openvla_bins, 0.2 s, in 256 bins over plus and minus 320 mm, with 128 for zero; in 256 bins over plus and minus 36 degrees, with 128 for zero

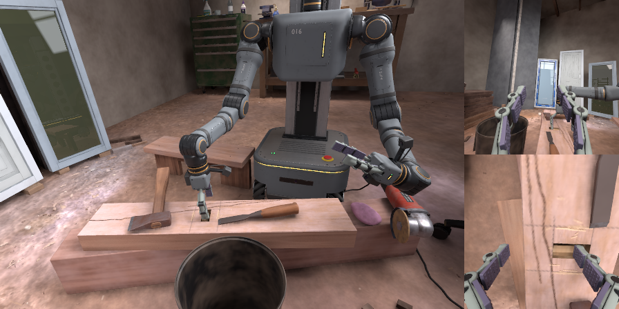R -82 176 847, 15 88 45, -3 46 -89, 106. L 282 -3 630, -92 -32 -24, -5 -50 86, 58. Camera 741, -5 -90 -43

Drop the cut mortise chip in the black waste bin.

128 128 126 128 128 128 254 128 128 128 128 128 128 139
